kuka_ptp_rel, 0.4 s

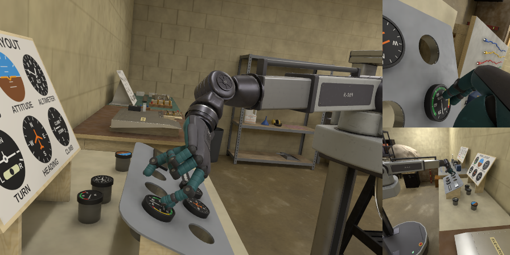R joints -4 87 145 34 -50 -130, 808 124 169, 79 -12 -60, -10 94 -32, 67, tips 15 7 122, 22 89 123, 7 88 123, -8 31 78, -18 32 70. Torso joints 669. Base. Camera 1009 572 368, -48 -86 -18, -88 47 11

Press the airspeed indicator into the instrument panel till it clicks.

PTP_REL {A1 1.46, A2 1.97, A3 -6.3, A4 -0.67, A5 -5.09, A6 3.68}
GRIP(88.6)
SET_thumb({thumb_x -0.2, thumb_y -10.6, thumb_z 0.1})
SET_index({index_x 0.6, index_y 13.0, index_z -2.8})
SET_middle({middle_x 0.0, middle_y 10.5, middle_z 0.0})
